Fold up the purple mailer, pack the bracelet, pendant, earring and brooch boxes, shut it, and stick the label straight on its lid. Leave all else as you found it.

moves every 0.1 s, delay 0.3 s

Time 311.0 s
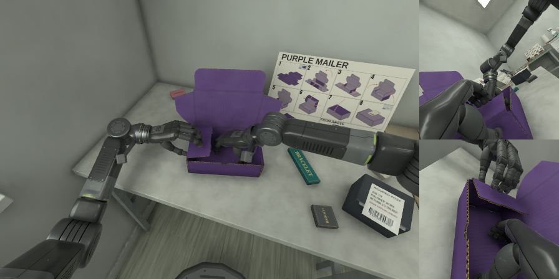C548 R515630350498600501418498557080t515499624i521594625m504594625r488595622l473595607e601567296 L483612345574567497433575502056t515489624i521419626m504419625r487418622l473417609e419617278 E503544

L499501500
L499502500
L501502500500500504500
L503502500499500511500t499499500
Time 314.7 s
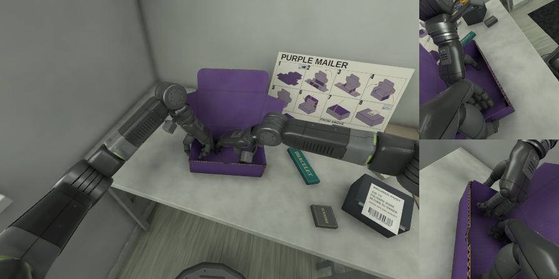C548 R515630350498600502418498557082t513498624i521594625m504594625r488595622l473595607e601567296 L486621347476596490403476506028t515475624i521435625m505430625r488428621l472432609e425594303 E503544

L498502499500500498500m500499500r500499500
Rt506513502 L498506500500500494500t500502501i500494501r500498500l500493500
L498509501500499491500i500493501m499499500
Rt506513501 L498509501500499490500t500501500
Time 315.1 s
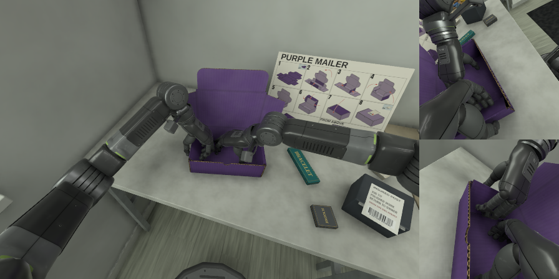C548 R515630350498600502418498557081t514498624i521594625m504594625r488595622l473595607e600566296 L486622347476596490403476506033t515478624i521432625m504428625r488428621l472432609e424594303 E503544

L498509501500499490500i500499500
L498509501500499490500i500501500
L498510501499499490500
L498509501499500490500
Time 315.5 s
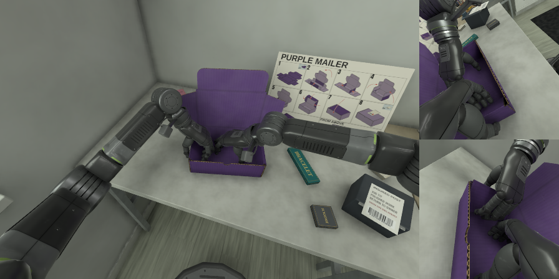C548 R515630350499600502418498557081t514498624i521594625m504594625r488595622l473595607e600566296 L486625347488599490401489505038t515479624i521425626m504426625r488426621l472425609e421598299 E503544

L499506500500500492500
Rt503509501 Li500502499
L500500500
Li500501500
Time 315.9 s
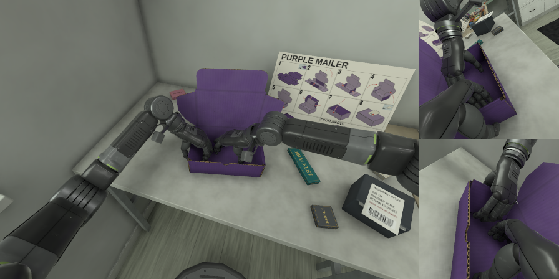C548 R515630350498600502418498557078t516501625i521594625m504594625r488595622l473595607e601566296 L486629348502599489400503504039t515480624i521425626m504427625r488426621l472425609e420602295 E503544

Rt503508501
Rt502508501 L499500499500500499500t500498500m501500500
L499499499500499498500
L498498500500499497500i499502500
Rt502507500 L497497500499500496500
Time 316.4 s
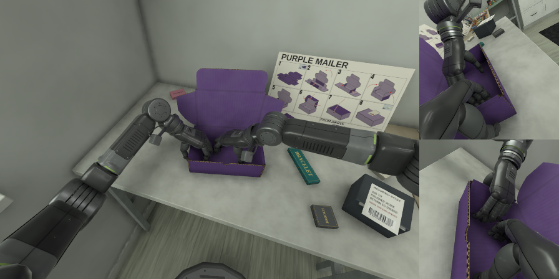C548 R515630350498600502418498557079t516501625i521594625m504594625r488595622l473595607e601566296 L486630348504599489400505504039t515480624i521426626m504427625r488426621l472424609e420602295 E503544

L496497500499500496500
Rt501507500 L496497500500499496500l501501500
Rt501506501 L496496500500499496500i500504499
Rt500505501 L496496500500500496500t500498500
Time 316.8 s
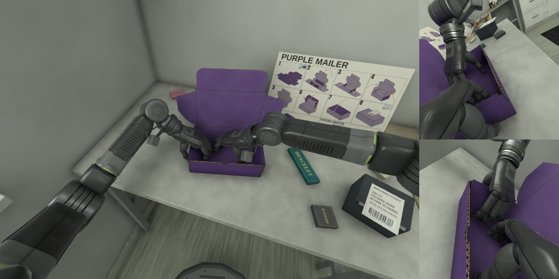C548 R514630350498600501418498557079t516501625i521594625m504594625r488595622l473595607e601566296 L486629348509599488401509504039t515480624i521425626m504427625r488426621l472424609e419603294 E503544

Rt500503501 L497497500500500497500r500501500
Rt499502500 L497497500i500506499
Rt498500500 L497497500500499498500r500502500
L497497500i500507498
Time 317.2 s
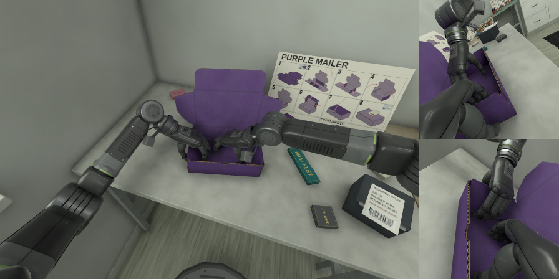C548 R514630350498600501418497557076t517504625i521594625m504594625r488595622l473595607e601566296 L485629347514598488401514503040t515480625i521424626m504427625r487425621l473424609e418604293 E503544

Rt497498500 L497497500500500498500m499500500l499501500
Rt497497500 L498498500500500500500i500508498
Rt496497500 L499499501499500503500t500498500r500502500
Rt496496500 L500499501498500505500i500508499l500499500
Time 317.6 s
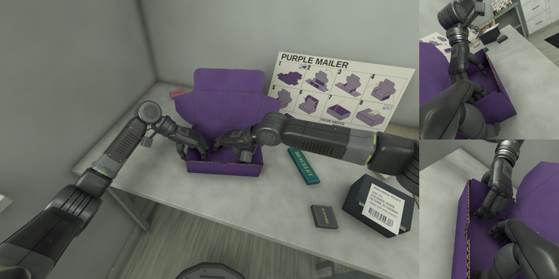C548 R514630350498600502418497557075t517504625i521594625m504594625r488595622l473595607e601567296 L484629347515598488401516503039t515480625i521425625m504427625r487426622l473424609e417604292 E503544

Rt496495499 L500500501498501504500r500502500
L500500500499501503500i500508499
Rt496494499
Rt496494499 Lr500499500
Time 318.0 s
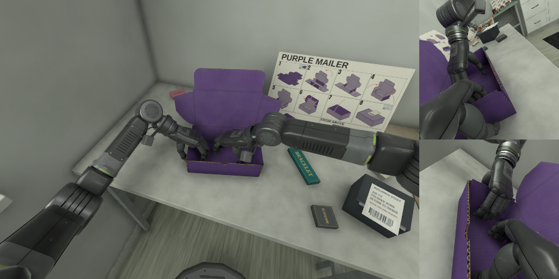C548 R514630350497600502418497557076t516503625i521594625m504594625r488595622l473595607e601567296 L484630348511598486401512503037t515478625i521426625m504427625r487427622l472425609e419603294 E503544

Rt496493499 Lt499500500
Rt495493499
Lt499502499i500506499m500499500r500498500l500499500
Rt495493499
Rt495493499 L499498500500499497500t500502500
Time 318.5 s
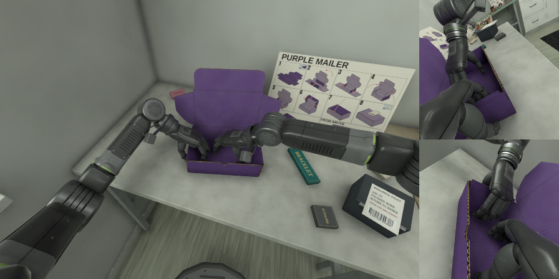C548 R514630350497600502418497557077t516502625i521594625m504594625r488595622l473595607e601567296 L484630348509598485401510503037t515479625i521427625m504427625r487427622l473424609e419603294 E503544

R504507498 L499496499501498492500
Rt496494498 L498494499502498489500
L498493499502498488500i499505500
L499495499502499491500
L500498499501499495500i499502500
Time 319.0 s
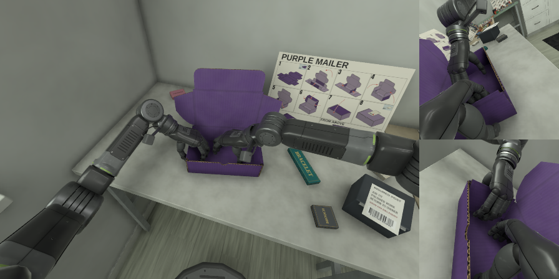C548 R514630350497600502418497557080t515499625i521594625m504594625r488595622l473595607e601567296 L484629348517598486401517502039t515481624i522428625m504426625r487425622l473423609e417605292 E503544

Rt498497500
Lt500499500i499501499
hold
Rt499498500 Lt500497500i500502500m500503500r500504500l500503500
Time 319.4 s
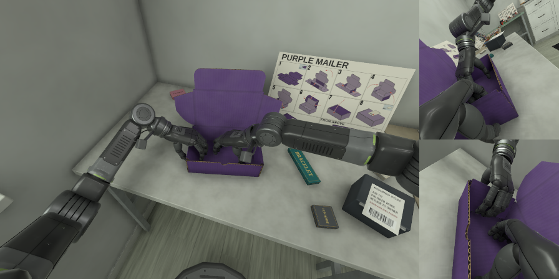C548 R514630350497600502418497557082t514497623i521594625m504594625r488595622l473595607e601567296 L484627348527596489404528500039t515481624i521429626m504426625r487425622l473423609e417607289 E503544

L500499499500500501500t500499500i501500500m500505500r500506500l500505500
Rt499499500 L500500499500501502500i501499500r500506500l500505500
Rt499499500 L499500499500501503500t501493499i500503500m501501500r500502499l500505500
L499500499500500503500t502479495i500510498m501503498r500504499
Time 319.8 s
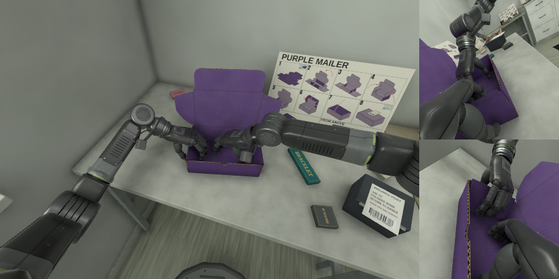C548 R514630350497600502418497557082t514498624i521594625m504594625r488595622l473595607e601567296 L484628348527596489404528500038t515481625i520429625m504427625r487427622l473425609e417607289 E503544

Rt499499500 L498500499500500502500t503468490i499516496m501507497r501505499
L499499499500500502500t503467488i499517495m500509497r501506499l500502500
L500498499500500502500i499518495m500510498r501506498l500503500
Rt501503501 L500497500501500502500t502474490i500518494m500510497r500507498l500504500
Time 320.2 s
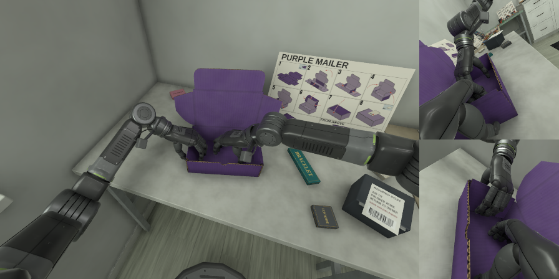C548 R514630350498600502418497557081t514498624i521594625m504594625r488595622l473595607e601567296 L483628348524596489403524501030t515475624i521432625m504429625r487429622l473430609e416606290 E503544

L500497500501500502500m500509498l501504499
Rt502505501 L499498500t502476491i500517495m500508498l501504499
Rt502505501m500501500 L499498500500500501500t502475490i499517494m500508498
Rt502506500 L499498500500500501500t502475490i499517494m500509497r500504499
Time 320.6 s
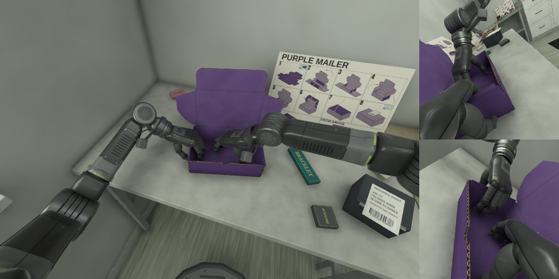C548 R514630350498600502418497557084t513495624i521594625m504594625r488595622l473595607e601567296 L483629347520597489402521502015t516466622i521437624m504435624r488434621l472433609e416605290 E503544

Rt503506501 L499498499500500501500i500517493
Rt503507501 L498499499500499501500
Rt503508501
Rt503508501 Lt501475489i499518493m501509497l500502500
